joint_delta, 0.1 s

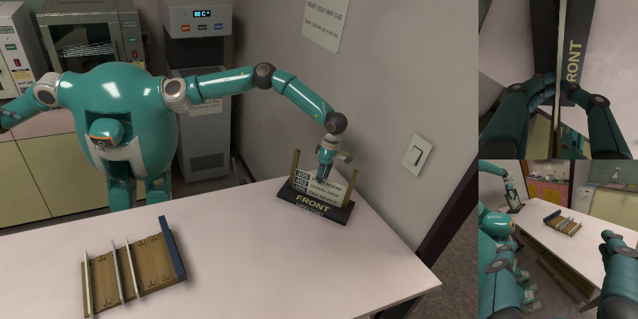R joints -1 56 52 132 128 -79 63, 276 -283 323, 41 86 -31, 91 -42 3, 126, tips 0 -75 146, 12 74 147, -12 74 147. L joints 68 113 -100 59 -53 73 -77, 202 776 117, -1 0 -100, 87 -49 -1, 2, tips 0 9 145, 12 -10 146, -12 -10 146. Torso joints 487. Base. Camera 1062 475 842, -80 0 -61, -3 100 4

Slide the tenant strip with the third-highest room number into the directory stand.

L500499499500501499499504t500502500i500497500m500497500
